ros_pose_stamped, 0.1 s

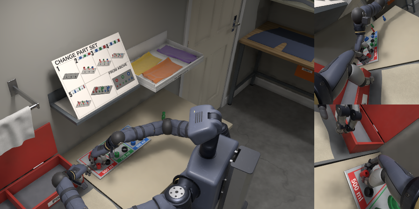R 611 56 51, 1 2 -100, 89 46 1, 18, tips 15 31 124, 24 64 125, 6 64 125, -10 43 56, -22 41 51. L 573 213 117, 4 -25 -97, -15 95 -26, 50, tips 15 -14 124, 23 -79 125, 6 -80 125, -10 -40 66, -21 -39 59. Base. Camera -209 986 1431, 36 -70 -62, -87 -49 4
right_pose: {position: {x: 0.6113, y: 0.0559, z: 0.0508}, orientation: {x: -0.520, y: -0.854, z: -0.009, w: 0.000}}
right_gripper: {position: 0.0184}
right_thumb: {thumb_x: 0.0151, thumb_y: 0.0306, thumb_z: 0.1244}
right_index: {index_x: 0.0236, index_y: 0.0638, index_z: 0.1255}
right_middle: {middle_x: 0.0064, middle_y: 0.0642, middle_z: 0.1255}
right_ring: {ring_x: -0.0100, ring_y: 0.0433, ring_z: 0.0555}
right_little: {little_x: -0.0217, little_y: 0.0415, little_z: 0.0505}
left_pose: {position: {x: 0.5728, y: 0.2132, z: 0.1169}, orientation: {x: -0.080, y: 0.988, z: -0.129, w: 0.012}}
left_gripper: {position: 0.0502}
left_thumb: {thumb_x: 0.0150, thumb_y: -0.0143, thumb_z: 0.1243}
left_index: {index_x: 0.0234, index_y: -0.0793, index_z: 0.1251}
left_middle: {middle_x: 0.0059, middle_y: -0.0797, middle_z: 0.1253}
left_ring: {ring_x: -0.0096, ring_y: -0.0405, ring_z: 0.0656}
left_little: {little_x: -0.0214, little_y: -0.0386, little_z: 0.0594}
base: {forward: 0.0000, left: 0.0000, turn_left: 0.000}

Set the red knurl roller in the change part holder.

right_pose: {position: {x: 0.6111, y: 0.0551, z: 0.0427}, orientation: {x: -0.520, y: -0.854, z: -0.009, w: 0.000}}
right_gripper: {position: 0.0038}
right_thumb: {thumb_x: 0.0165, thumb_y: 0.0455, thumb_z: 0.1200}
right_index: {index_x: 0.0231, index_y: 0.0569, index_z: 0.1236}
right_middle: {middle_x: 0.0061, middle_y: 0.0564, middle_z: 0.1225}
right_ring: {ring_x: -0.0103, ring_y: 0.0427, ring_z: 0.0557}
right_little: {little_x: -0.0210, little_y: 0.0406, little_z: 0.0511}
left_pose: {position: {x: 0.5727, y: 0.2131, z: 0.1169}, orientation: {x: -0.080, y: 0.988, z: -0.129, w: 0.012}}
left_gripper: {position: 0.0505}
left_thumb: {thumb_x: 0.0148, thumb_y: -0.0144, thumb_z: 0.1243}
left_index: {index_x: 0.0234, index_y: -0.0794, index_z: 0.1252}
left_ring: {ring_x: -0.0096, ring_y: -0.0404, ring_z: 0.0651}
left_little: {little_x: -0.0212, little_y: -0.0386, little_z: 0.0595}
